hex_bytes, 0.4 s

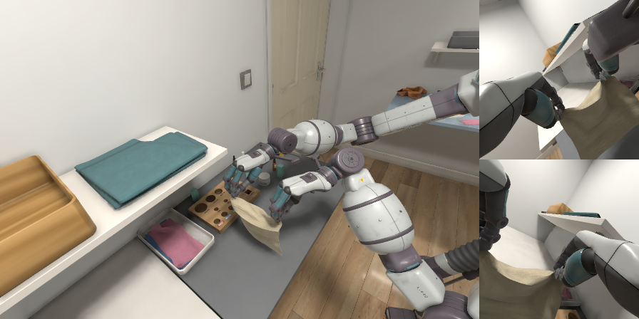R -61 530 575, -49 81 -32, -71 -58 -39, 0, tips 21 54 151, 29 68 154, 6 67 153. L 70 531 466, -51 83 -23, 74 56 38, 0, tips 21 -54 150, 30 -67 153, 5 -68 153. Base. Camera 755, -5 57 82, 100 9 0

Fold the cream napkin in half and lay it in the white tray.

8A89E98D069E7E97DCFFF80080080080080080080080080076466288D9387CF7EFFEE800800800800800800800800800800800800
